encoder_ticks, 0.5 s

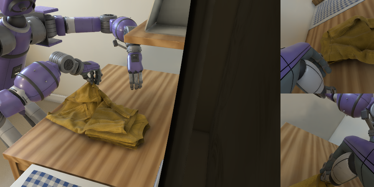R joints 94 37 -63 123 77 -52 3, 418 69 132, 1 35 -94, 23 91 34, 0, tips 15 39 125, 22 49 125, 5 48 126, -12 47 122. L joints 123 47 -86 92 97 -60 -19, 583 136 122, 2 7 -100, -49 87 5, 30, tips 15 -24 124, 21 -69 126, 4 -69 126, -12 -70 122. Torso joints 324. Base. Camera 955 -708 592, -32 81 -49, 92 38 3
3117,2468,1334,3448,2919,1454,2079,0,15,39,125,22,49,125,5,48,126,-12,47,122,3442,2586,1066,3096,3151,1367,1837,30,15,-24,124,21,-69,126,4,-69,126,-12,-70,122,324,0,0,2048

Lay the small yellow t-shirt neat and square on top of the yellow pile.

3117,2468,1334,3448,2919,1455,2079,0,20,78,104,18,27,114,5,35,119,-12,48,122,3378,2605,1109,3085,3212,1436,1724,30,15,-24,124,21,-69,125,4,-69,126,-12,-69,122,324,0,0,2048
